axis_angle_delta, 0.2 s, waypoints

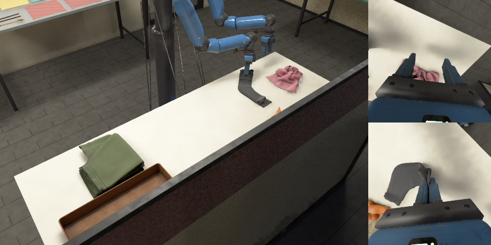R 458 6 65, 5 -20 -98, -24 95 -21, 8. L 541 218 112, 8 -4 -100, 37 93 -1, 69. Base. Camera 699 -1733 1246, -26 67 -69, 93 36 0

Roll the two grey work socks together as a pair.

right position: 0.1 -1.1 2.2; rotation: -0.66 -0.25 0.71 3.5; gripper: 0.0
left position: 0.0 0.0 0.0
base: 0.0 0.0 0.0
